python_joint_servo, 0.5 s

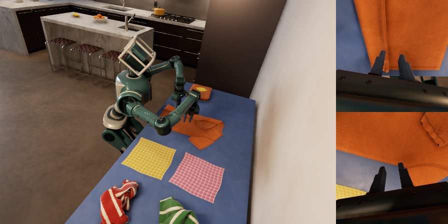R joints 97 48 -78 103 -76 105 -40, 432 -209 946, -7 6 -100, 99 13 -6, 29. L joints 116 7 -96 97 -67 89 50, 366 -36 945, 3 8 -100, -61 -79 -9, 30. Torso joints 264. Base. Camera 253 -1298 1761, 3 82 -57, 99 3 10
right.servo_j([1.686, 0.846, -1.358, 1.794, -1.334, 1.833, -0.703])
right.gripper.move(0.029)
left.servo_j([2.024, 0.115, -1.679, 1.695, -1.164, 1.553, 0.877])
left.gripper.move(0.030)
torso.move(0.264)
base.move(0.000, 0.000, 0.000)

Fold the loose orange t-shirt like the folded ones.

right.servo_j([1.647, 0.944, -1.394, 1.611, -1.480, 1.821, -1.365])
left.servo_j([2.052, -0.094, -1.646, 1.768, -1.113, 1.402, 1.346])
left.gripper.move(0.027)
torso.move(0.266)
